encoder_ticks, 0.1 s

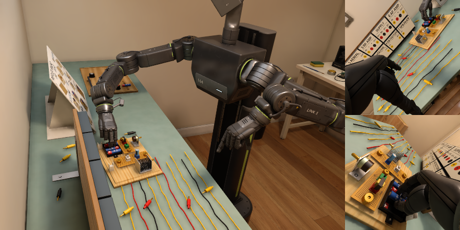R joints 73 32 -82 78 102 -47 -43, 589 -39 42, 10 13 -99, 23 96 15, 10, tips 12 28 104, 20 50 105, 5 51 105, -9 36 47, -18 35 43. L joints 127 105 -110 130 92 -71 2, 379 361 181, 0 0 -100, -91 42 0, 60, tips 13 11 103, 13 -88 104, 5 -36 62, -9 -33 56, -18 -33 51. Torso joints 646. Base. Camera 1000 785 679, -57 -67 -48, -78 62 8
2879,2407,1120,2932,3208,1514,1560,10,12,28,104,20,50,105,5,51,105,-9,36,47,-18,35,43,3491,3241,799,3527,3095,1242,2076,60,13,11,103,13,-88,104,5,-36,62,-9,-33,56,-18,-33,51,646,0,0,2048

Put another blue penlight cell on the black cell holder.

2879,2407,1120,2932,3208,1514,1561,0,14,35,102,19,46,104,5,49,104,-9,36,47,-18,35,43,3492,3241,799,3527,3095,1242,2076,60,13,10,103,13,-89,104,5,-36,63,-8,-33,56,-18,-33,50,646,0,0,2048
